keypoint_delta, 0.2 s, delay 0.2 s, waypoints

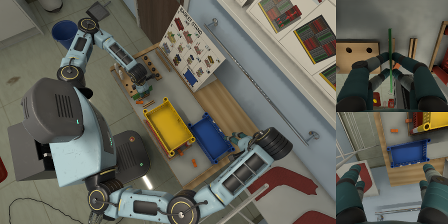R 301 697 68, 0 100 0, -39 0 92, 112, tips 19 -66 131, 19 66 131, -19 66 131, -19 -66 131. L -107 977 435, 1 100 1, 54 0 -84, 0, tips 18 6 131, 19 -10 131, -19 -10 131, -19 7 130. Base. Camera 1066, 4 95 31, 100 -4 0

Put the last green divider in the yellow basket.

R500500499501500500501500500i500500500m500500500 L510446491497500503502500496t500487494i500521490m500520491r500482491 B500500500
